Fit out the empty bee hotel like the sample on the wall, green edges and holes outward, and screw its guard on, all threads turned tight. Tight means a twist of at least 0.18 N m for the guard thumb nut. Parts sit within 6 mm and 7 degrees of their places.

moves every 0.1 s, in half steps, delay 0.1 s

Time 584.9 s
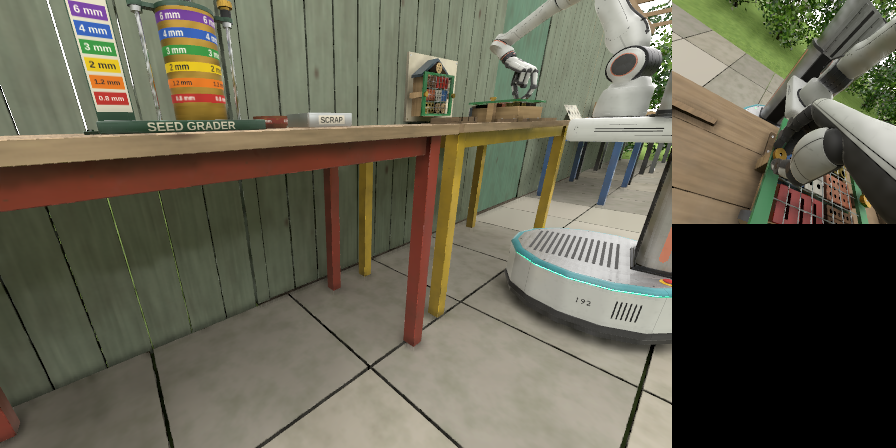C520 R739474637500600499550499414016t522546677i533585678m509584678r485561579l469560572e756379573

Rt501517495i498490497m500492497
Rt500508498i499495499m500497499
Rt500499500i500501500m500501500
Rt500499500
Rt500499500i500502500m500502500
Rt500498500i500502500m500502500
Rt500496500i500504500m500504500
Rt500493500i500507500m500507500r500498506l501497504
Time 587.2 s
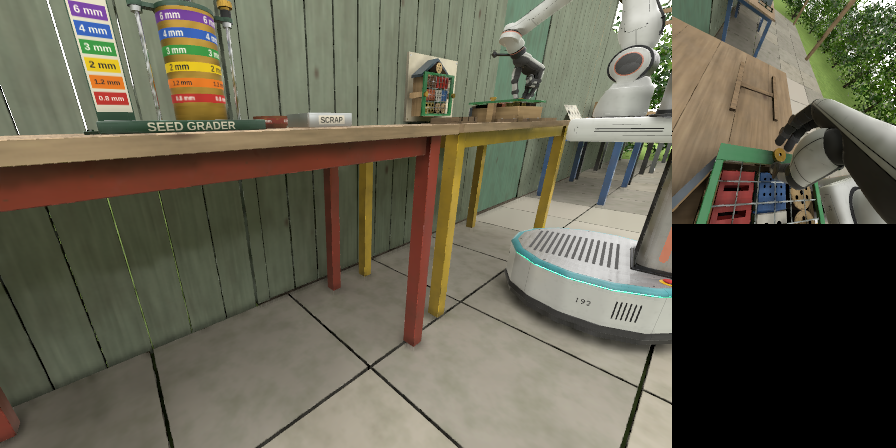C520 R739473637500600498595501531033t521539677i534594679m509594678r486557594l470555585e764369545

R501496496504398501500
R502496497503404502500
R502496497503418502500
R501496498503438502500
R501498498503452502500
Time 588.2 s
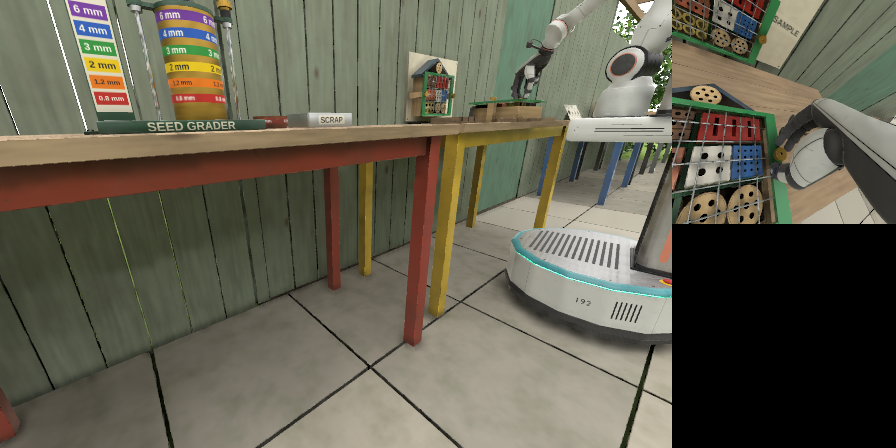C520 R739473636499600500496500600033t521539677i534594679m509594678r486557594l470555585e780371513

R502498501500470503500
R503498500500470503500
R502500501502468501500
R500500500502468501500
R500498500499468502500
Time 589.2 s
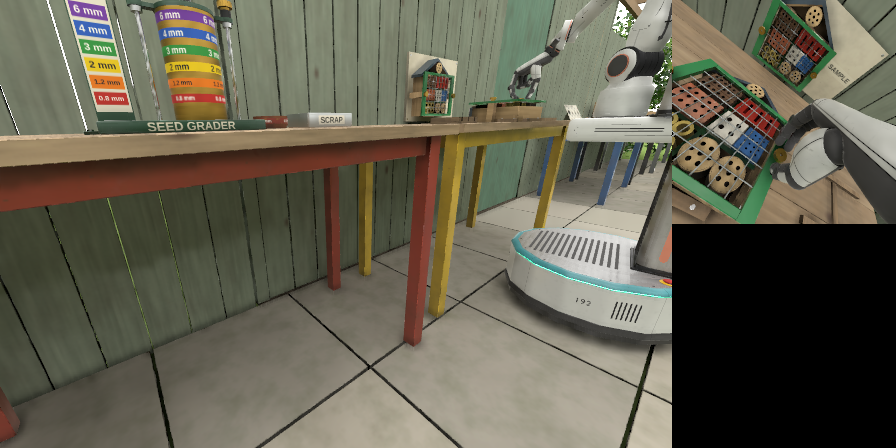C520 R740473637497600502432497574033t521539677i534594679m509594678r486557594l470555585e773369520

R502500501499438502500
R502502501499426502500
R503502502499416502500
R503504502498404499500
R503504502498402499500
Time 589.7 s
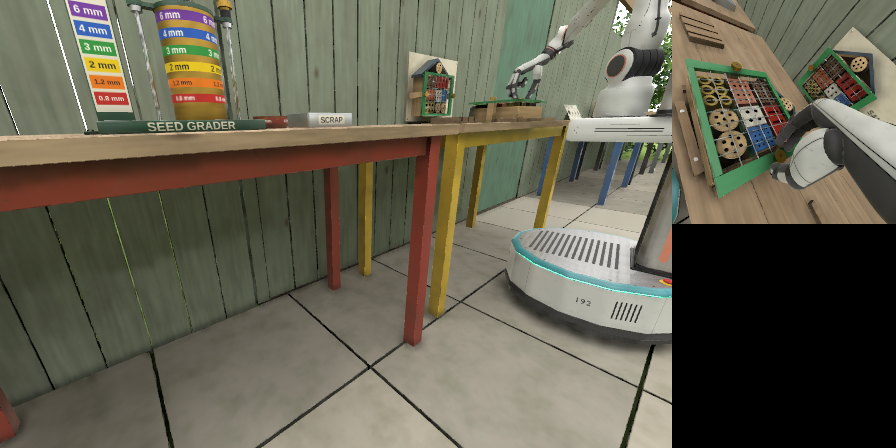C520 R739472637495600501402495520033t521539677i534594679m509594678r486557594l470555585e773368540

R502504501496408499500
R502504501496432499500
R502504501496468499500
hold
hold
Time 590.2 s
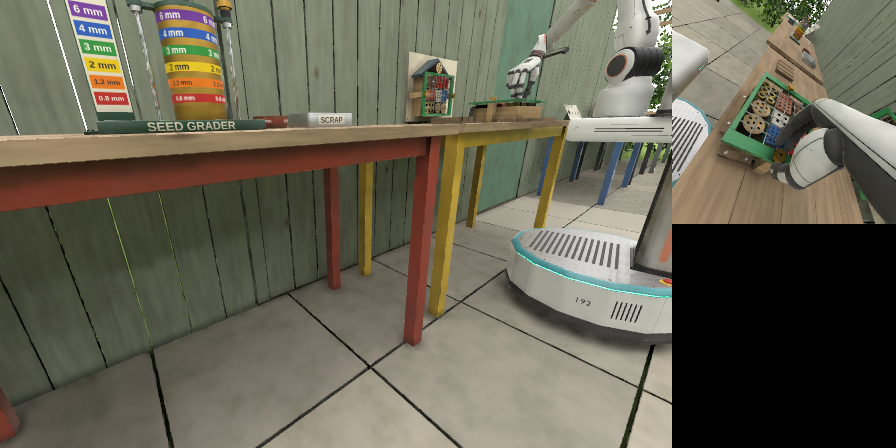C520 R739473637494600499411494454033t521539677i534594679m509594678r486557594l470555585e772373562

hold
hold
hold
R501500496
hold
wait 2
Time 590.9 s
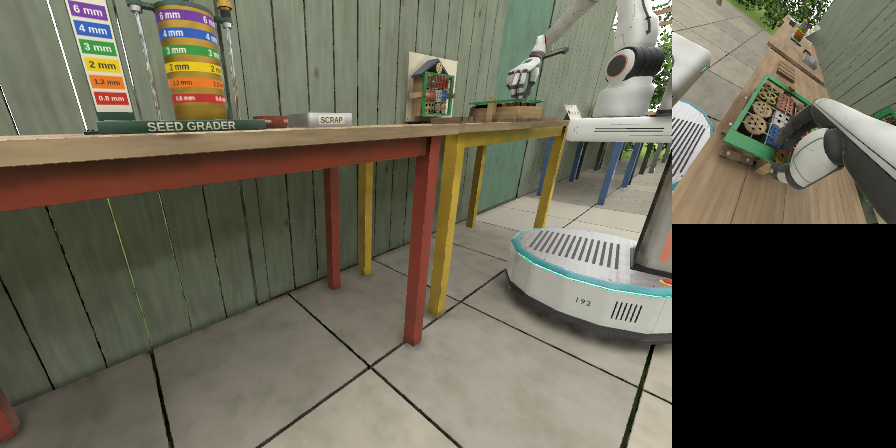C520 R740473637495600497411494454033t521539677i534594679m509594678r486557594l470555585e772373563

Rt500507500i500493500m500494500
R500498500
Rt500507499i500492499
Ri500492499m500494499
Rt500501499
Ri500499500m500499500
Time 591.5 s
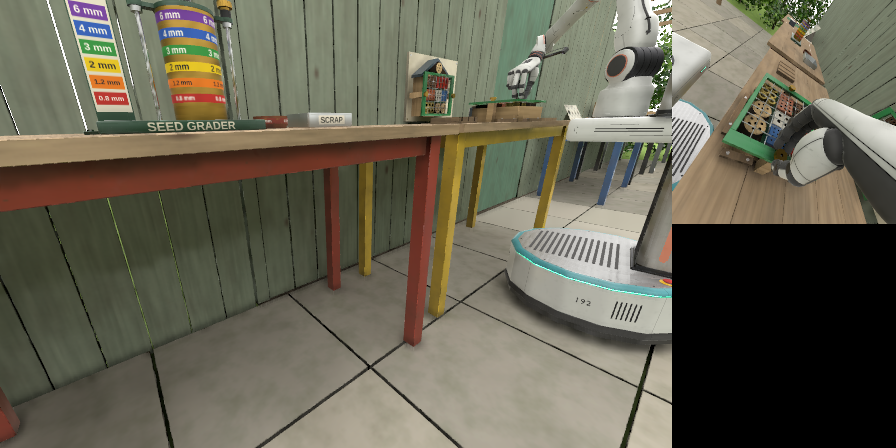C520 R740473637495600497411494454019t521545677i534584678m509587678r486557594l470555585e772373563

Rt501508498i499499499m500498499r500500498l500501499
Rt501516496i499496498m500495497r500500496l501501496
Rt502520494i499493497m499492496r500500496
Rt501518495r500500496l501501496
R498498499500518500500i498493498m499491497r500500496l501501496
R497496500500550500500i498493498r500500496
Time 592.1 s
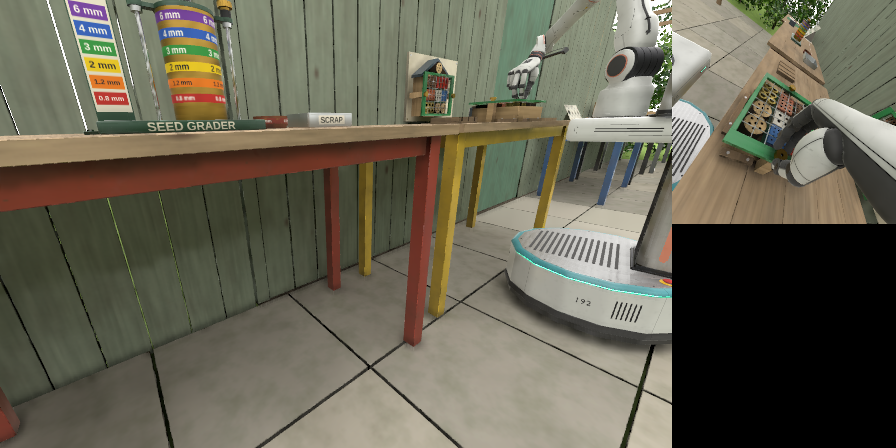C520 R740473637495600497411494454017t522547676i534583677m509587678r486557590l470556581e772373563

R497496500503576500500m500492497r500501496l500501497
R498496499503590500500r500501496l500501497
R498496499503594500500
R498498499504590501500r500501496l500501497
R498496499504582501500
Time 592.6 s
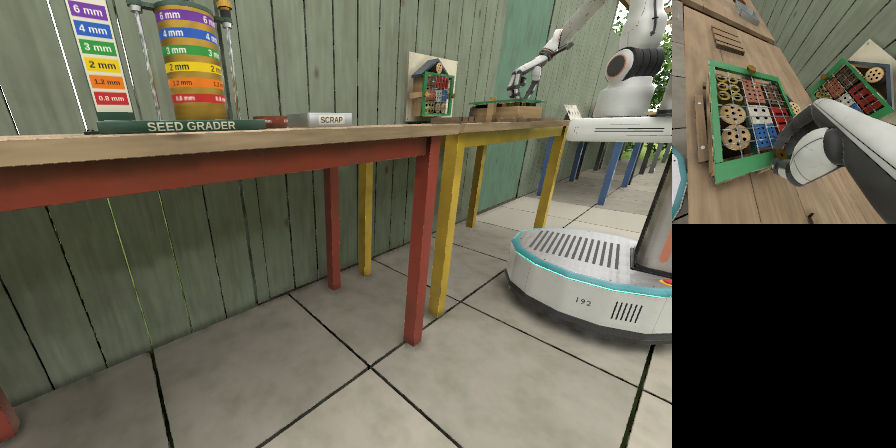C520 R739473637496600499402496521017t523547677i534584678m509586678r486557584l470558575e773368542

R500496500504566501500
R500498500503556500500r499502498l500501499
R500498500504550498500
R500498500504544498500
R500498500501538498500t499517495r500502499
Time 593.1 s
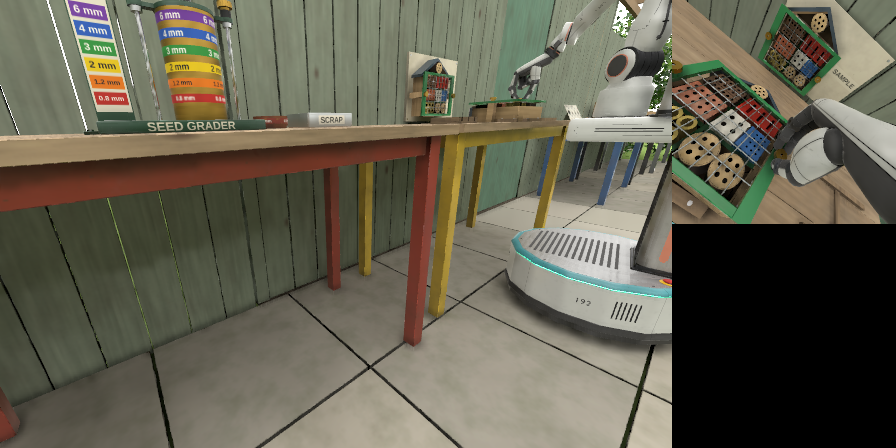C520 R739474637496600502434496575017t522547677i533584678m509586678r486559580l469560573e773369520

R500498500501534498500
R500498500501532498500
R500498500503532500500
R502498501501530498500
R502498501500530500500
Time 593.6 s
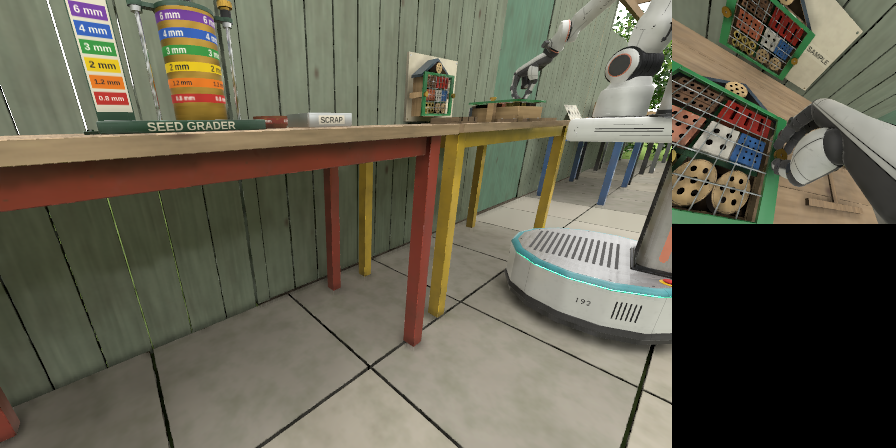C520 R739474637498600503461496592017t521547676i533584678m509587678r486561579l469560573e776370513

R502498501500530500500
R500498500500528500500
R500498500500530500500
R502498501501532498500
R502498501501534498500
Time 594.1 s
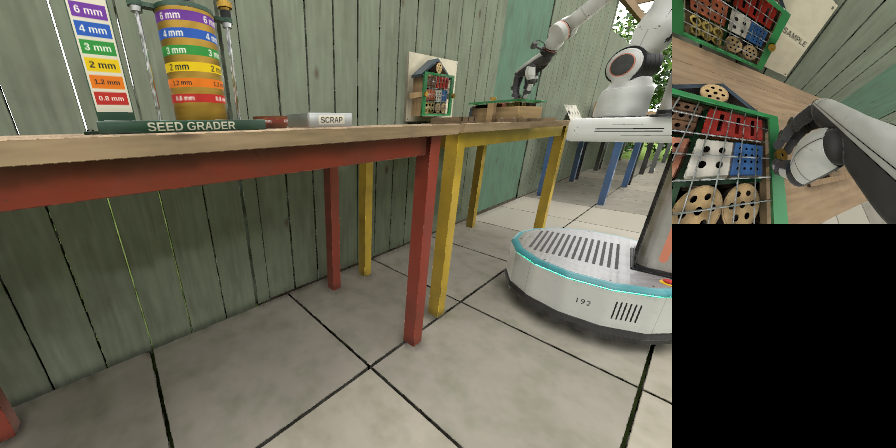C520 R739474637498600504488496599017t521547676i533584678m509587678r486561579l469560573e779371512

R502498501500534500500
R502498501498538499500
R500498500500552497500
R500498500501564498500
R502498501501574498500
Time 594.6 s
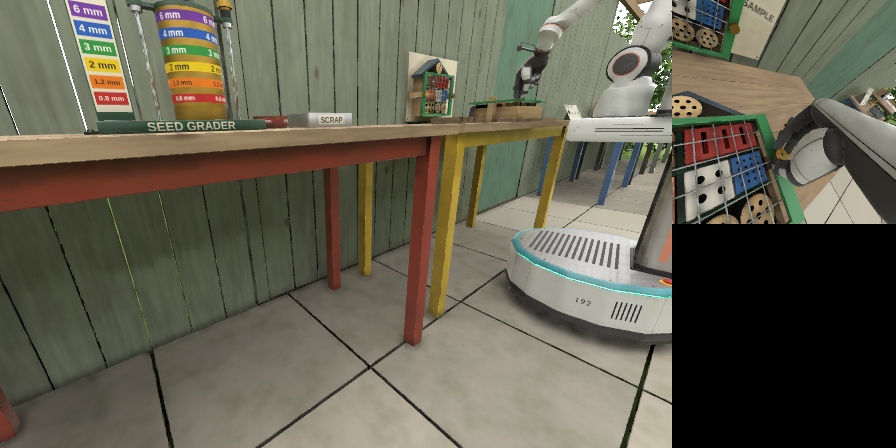C520 R739474637501600503525497597017t521547676i534584678m509587678r486561579l469560573e781370518

R500498503498586499500
R500498503498592499500
R500498503498596499500
R502498501498598499500
R502498501497598500500
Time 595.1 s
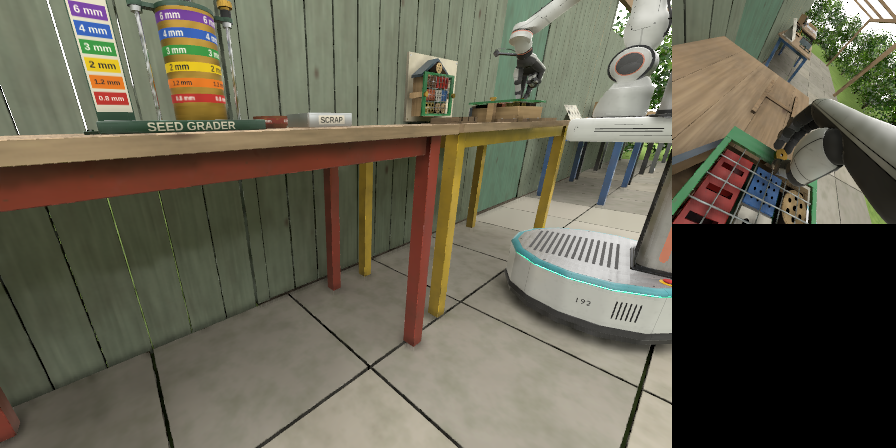C520 R739474637504600503587495549017t521547676i534584678m509587678r486561579l469560573e767368540

R502498501497596500500
R502498501497596500500
R503498500497596500500
R503498500498596503500
R501498498498590503500
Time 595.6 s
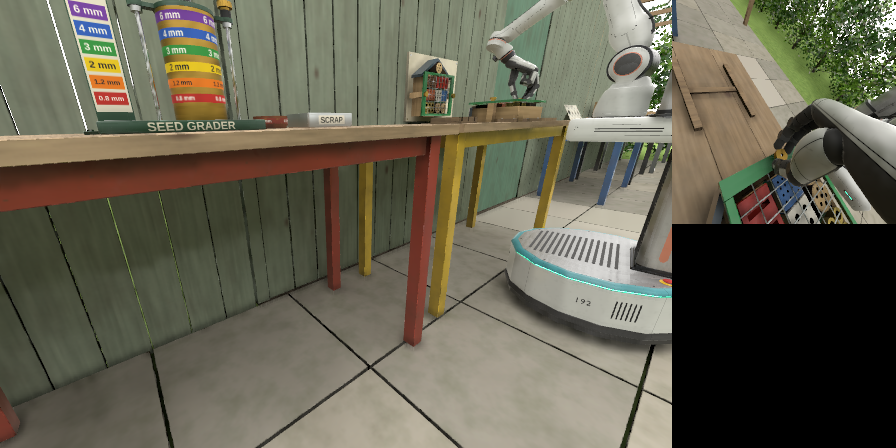C520 R739474638505600498592495460017t520547676i534584678m509587678r486561579l469560573e754376564

R501498498499586502500
R500498497499564502500t502516495i498491497m500490496
R500496497499530502500
hold
hold
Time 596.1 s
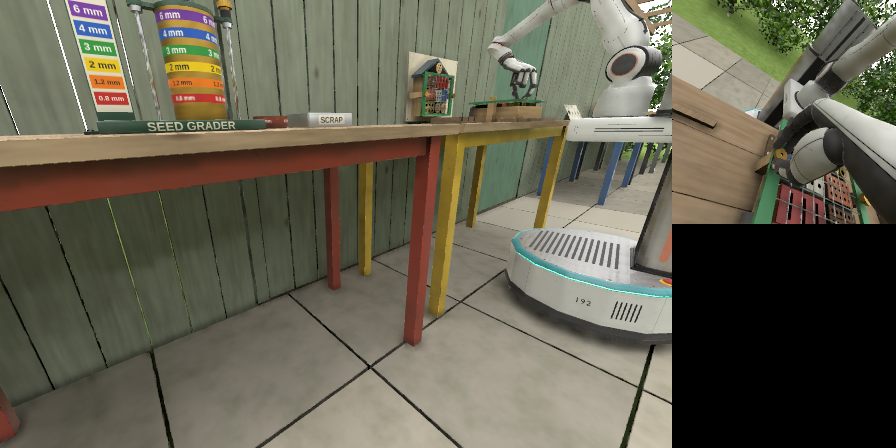C520 R739474638503600495549494413017t521548676i534584678m509588678r486561579l469560573e754381576

Rt501512497i499493498m499493497
Rt500504499i500498499m500497499
Rt500499500i500501500m500501500
Rt500499500m500501500
Rt500498500i499501500m500502500
Rt500498500i499502500m500502500
Rt500494500i499506500m500505500r500499502l500499502
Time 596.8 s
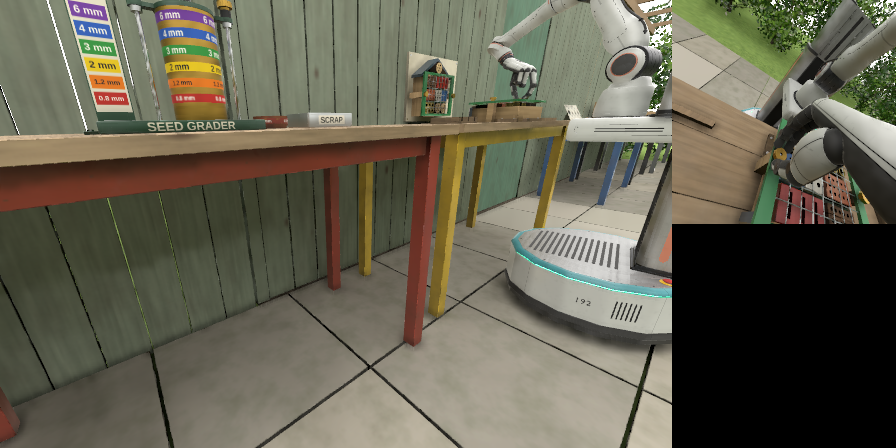C520 R739473638502600495549494413021t522546677i534587678m509589679r486561579l469560573e754381576

Rt500494500i500507499l500500504
Rm500502499r500497508l500498505
Ri500502500r500498505l501497508
R501500498500494500500r500496506
R500498497502464501500i500499500r500497505l501499503
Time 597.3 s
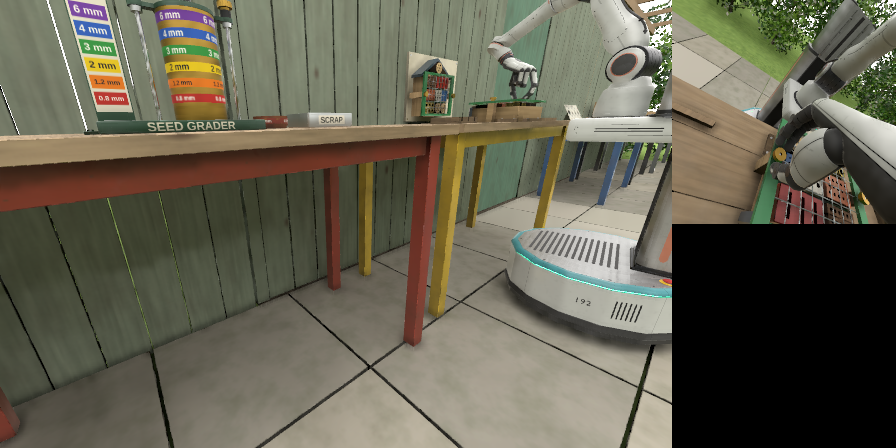C520 R739473638502600495550495414033t521540677i534595678m509594678r486558586l469557578e754381576

R499494494502430501500r500498504l501500502
R497492493502408501500r500500503l501500502
R499494494503400500500r500501502
R501494496503396500500r500501502l501499502
R499496494501394498500r500501502
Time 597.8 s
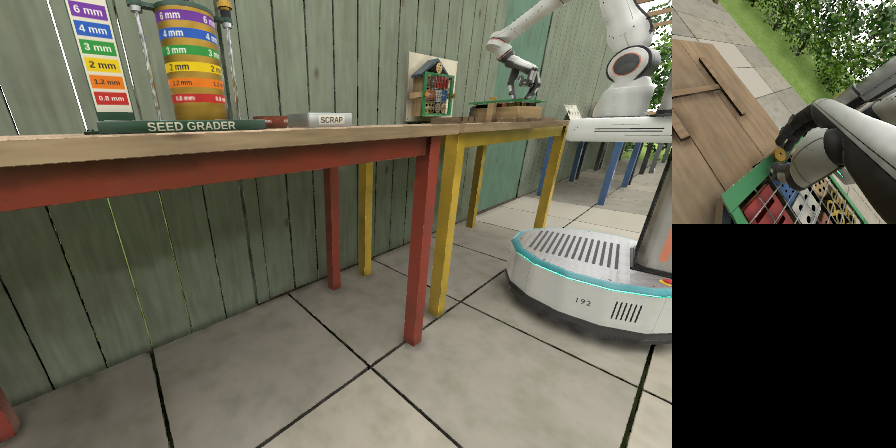C520 R739473637503600498592497461033t521539677i533594678m509594678r486556592l470556584e754375563

R501496496503396500500
R501498496503396500500
R501496496503398500500
R501498496503396500500
R503498495503404502500
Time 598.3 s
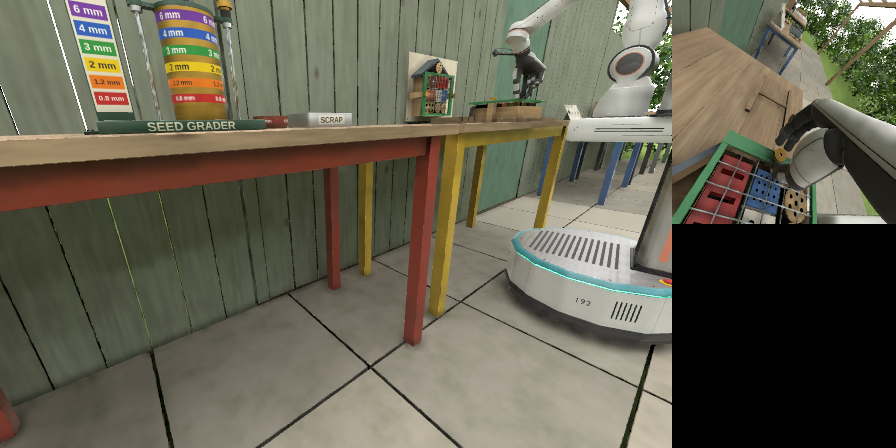C520 R739473637502600501588497547033t521539677i533594678m509594678r486556594l470555585e769368538

R503498495503408502500
R502496497503422502500
R502496497502442501500
R503498500502458501500
R502498501503462502500
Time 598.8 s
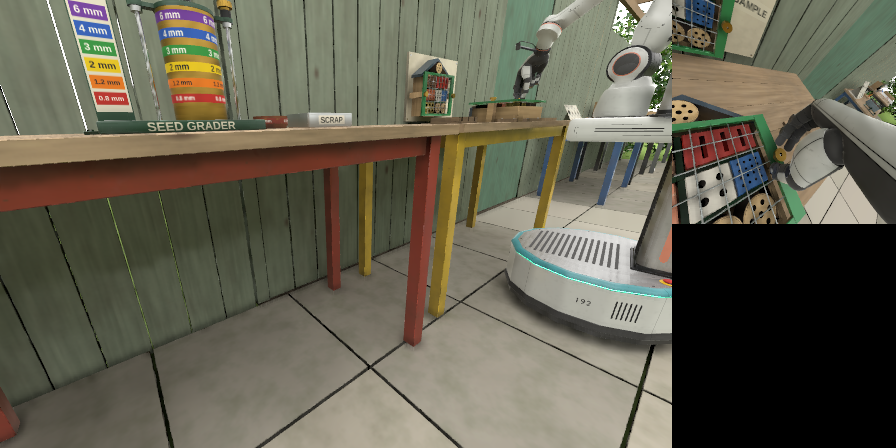C520 R739473636499600502521498598033t521539677i533594678m509594678r486557594l470555585e781370516

R503498500502462501500
R503498500502464501500
R502498501502468501500
R502498501502472501500
R503500500500472503500
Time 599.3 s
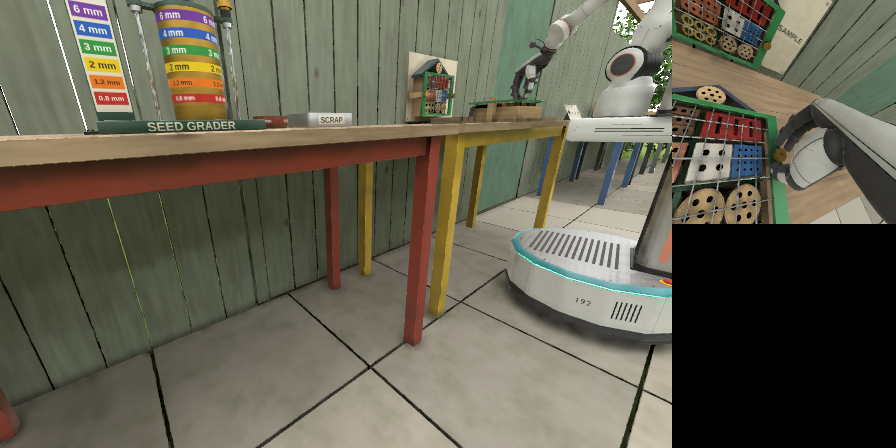C520 R739473636498600503487496599033t521539677i533594678m509594678r486557594l470555585e780371511

R503500500499472502500
R502500501500470500500
R500500500500470500500
R502500501502470501500
R502498501500468503500
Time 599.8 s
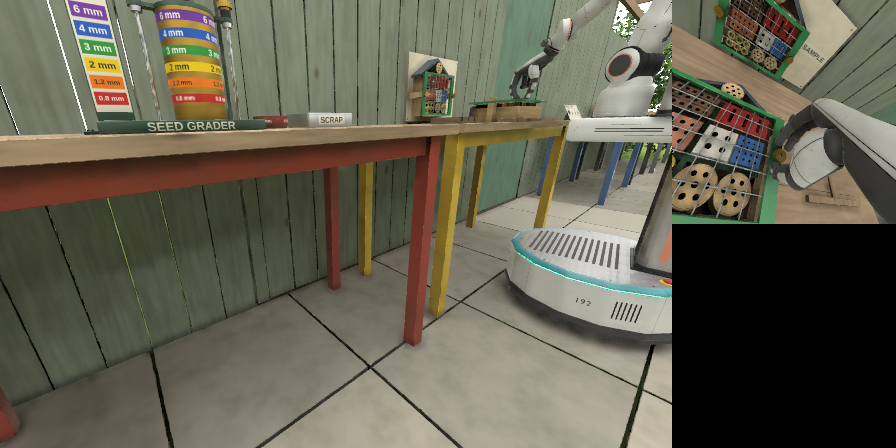C520 R739473636497600503460496592033t521539677i533594678m509594678r486557594l470555585e776370512

R502498501499464502500
R500500500500458500500
R500500500500454500500
R502500501500454500500
R503500502500446500500
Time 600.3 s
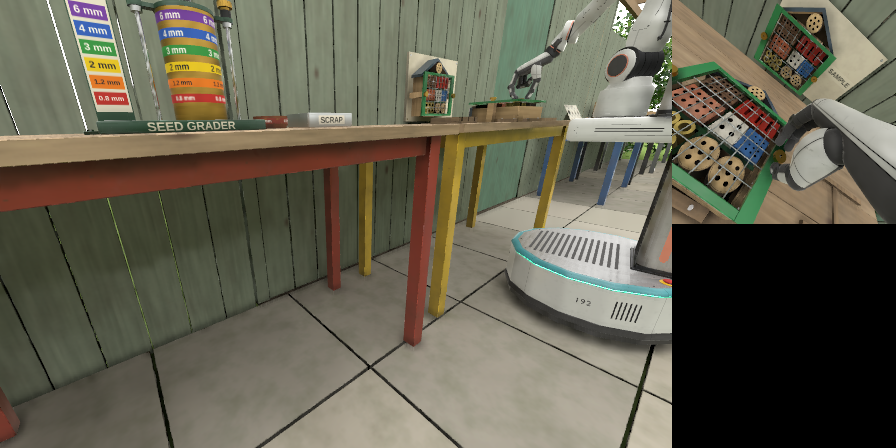C520 R739472637495600503430495571033t521539677i533594678m509594678r486557594l470555585e773369521

R503502500500432500500
R502502501498420499500
R502504501498408499500
R503504502498400499500
R503506502497404498500
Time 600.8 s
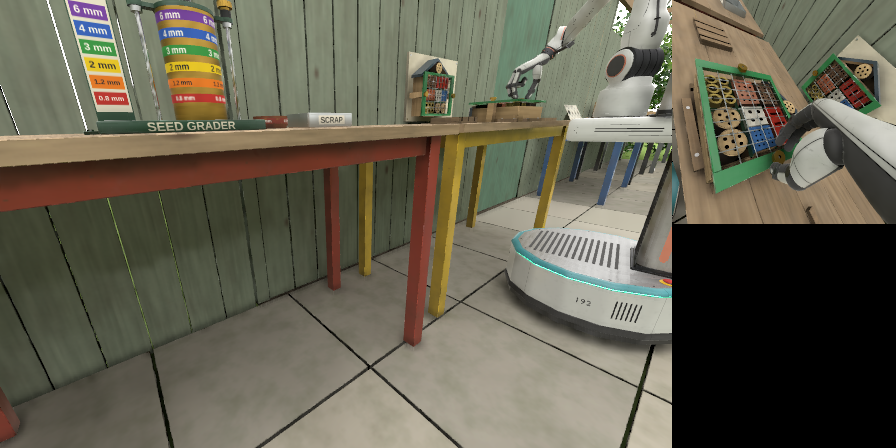C520 R739472637495600502403494522033t521539677i533594678m509594678r486557594l470555585e773368543

R502504501497414498500
R500504500496446499500
R500502500496478499500
R501502498497496498500
hold
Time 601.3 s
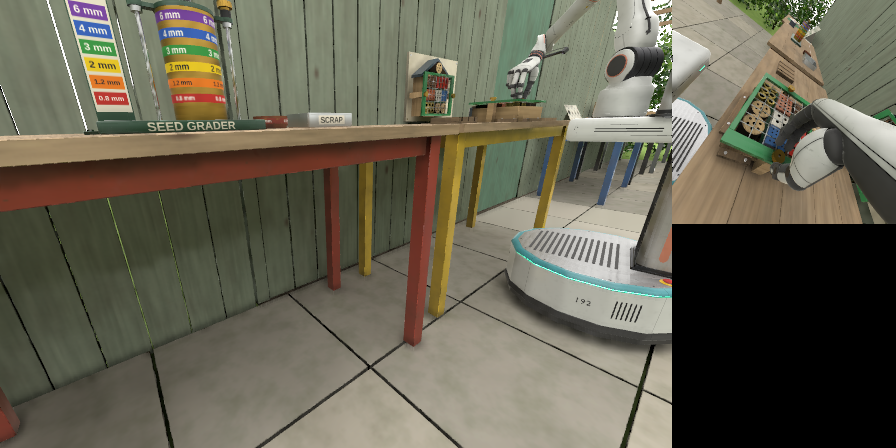C520 R739473637494600499412494453033t521539677i533594678m509594678r486557594l470555585e772373563

Rt500502500i500499500m500498500
Rt500505500i500496500m500496500
R502500497m500496500
Rt500505500i500496500m500495500
R501498498t500499500i500496500m500496500
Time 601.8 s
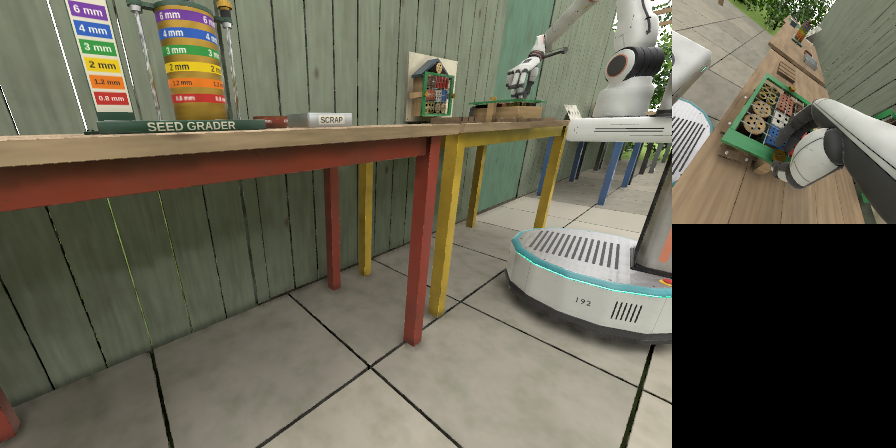C520 R739473637495600498412494453026t521543677i533590678m509590678r486557594l470555585e772373563

Rt500499500i500496500m500495500
Ri500496500m500495500
Ri500496500m499500500
Ri500496500m500501500
Ri500496500
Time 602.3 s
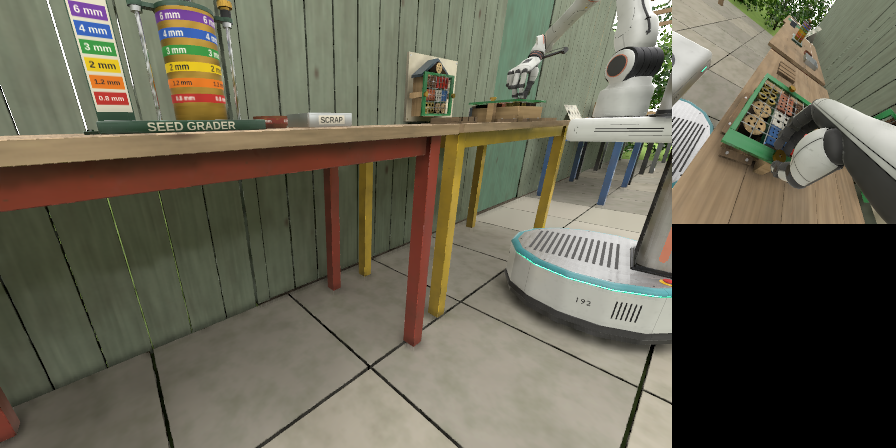C520 R739473637495600498412494453021t521543677i534585678m509586678r486557594l470555585e772373563

Rt500504499i500499499m500498499
Rt501508498i499498499m500496498r500501498l500501497
R501500498500504500500t501509498i499497499m500495499r500500496l501500496
R501500498500530500500t501509498i499496499m500495499r500500496l501501496
R502500497501562498500t501511497i499495498m500495498r500500496l501501496
R503500495503584500500t501512497i499494498m499494497r500500496l501501496
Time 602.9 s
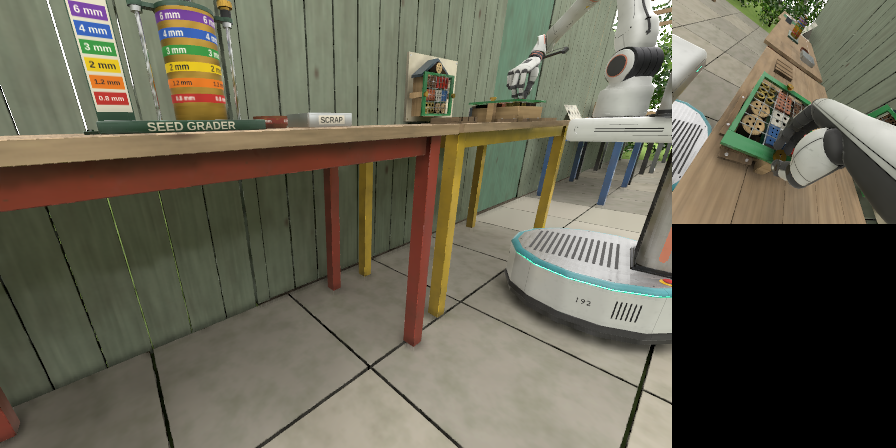C520 R739473637495600498408494462018t521545676i533583678m509585678r486557590l470556581e772372561

R502500494503592500500t502513497i499493498m499493497r500500496
R501500496503590500500t502514496i499492498m499491497r499501496l500501497
R501500496504590498500t502515496r499501496l500500497
R501500496506578499500i498492497r499501496l500501497
R501500496506562499500m500491496r500501497l500501497
